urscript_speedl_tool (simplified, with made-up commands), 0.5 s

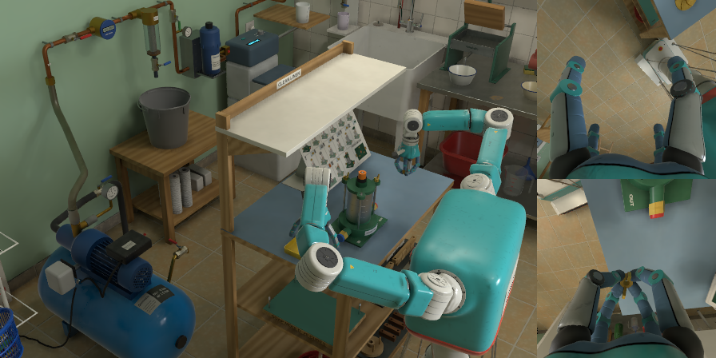R 520 1298 2037, 0 100 0, 2 0 100, 11, tips 0 -12 123, 13 0 122, 0 12 122, -12 0 122. L 134 1173 1462, 0 100 0, 47 0 88, 126, tips 0 73 123, 73 0 123, 0 -73 123, -73 0 123. Base. Camera 1486, 0 55 84, 100 0 0

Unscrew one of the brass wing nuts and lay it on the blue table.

right: speedl(in_tool([-0.096, 0.068, 0.209, 0.00, 0.01, 1.11]), a=5)
right: rq_move(255)
right: set_thumb([0.000, 0.000, 0.000])
right: set_index([0.002, -0.002, 0.002])
right: set_middle([0.002, -0.001, 0.000])
right: set_ring([-0.002, -0.002, 0.001])
left: speedl(in_tool([0.000, 0.000, 0.000, 0.00, 0.00, 0.00]), a=5)
left: rq_move(0)
left: set_thumb([0.000, 0.000, 0.000])
left: set_index([0.000, 0.000, 0.000])
left: set_middle([0.000, 0.000, 0.000])
left: set_ring([0.000, 0.000, 0.000])
set_base([0.000, 0.000, 0.000])
